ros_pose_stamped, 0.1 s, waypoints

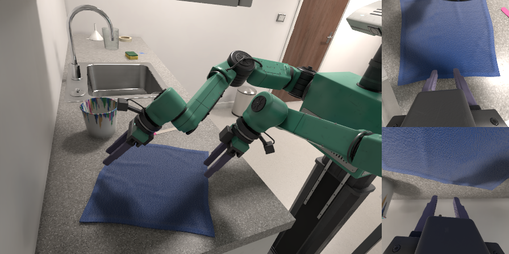R 731 -173 78, 65 -17 -74, 25 97 0, 36. L 479 -57 79, 42 -19 -89, -40 -91 0, 36. Camera 749 336 507, -38 -75 -54, -92 37 12
right_pose: {position: {x: 0.7314, y: -0.1728, z: 0.0784}, orientation: {x: 0.118, y: 0.926, z: -0.045, w: 0.355}}
right_gripper: {position: 0.0358}
left_pose: {position: {x: 0.4791, y: -0.0567, z: 0.0795}, orientation: {x: 0.951, y: -0.200, z: 0.232, w: 0.049}}
left_gripper: {position: 0.0359}

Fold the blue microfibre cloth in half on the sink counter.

right_pose: {position: {x: 0.7313, y: -0.1733, z: 0.0789}, orientation: {x: 0.117, y: 0.926, z: -0.045, w: 0.356}}
left_pose: {position: {x: 0.4787, y: -0.0569, z: 0.0778}, orientation: {x: 0.949, y: -0.202, z: 0.236, w: 0.051}}
